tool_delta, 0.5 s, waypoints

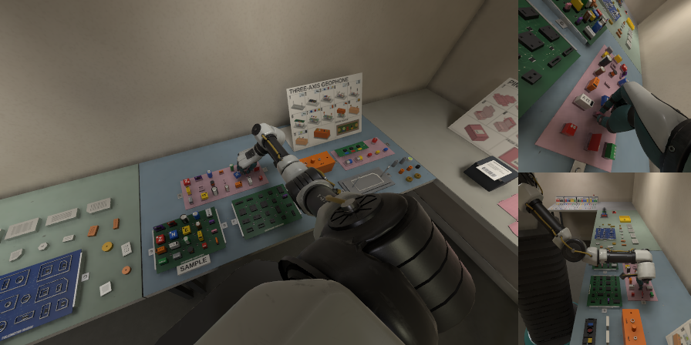R -60 712 563, -12 98 15, -93 -6 -36, 0, tips 15 38 124, 16 55 126, 7 44 74, -10 40 66, -21 39 60. Base. Head -41 52. Camera 737, 0 79 62, 100 0 0

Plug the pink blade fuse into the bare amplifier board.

R499500492501501499500t501509497i501492498m500500495r500500495l501500496 B500500500
